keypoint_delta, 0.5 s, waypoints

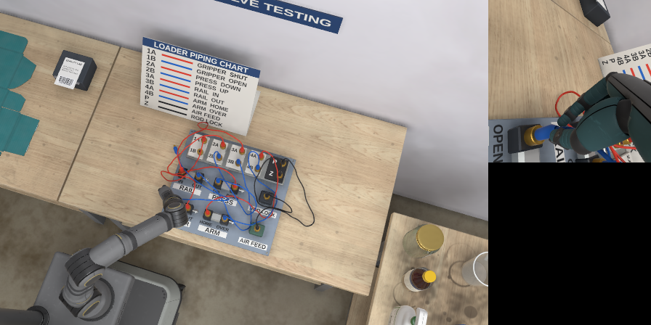R -227 1868 433, 8 100 4, -48 0 88, 1, tips 13 28 105, 14 47 105, 5 37 60. Base. Camera 1957, 2 96 29, 100 -2 0

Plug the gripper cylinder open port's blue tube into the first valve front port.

R482431489496501492495501503t500498500i499506500m500500502 B500500500
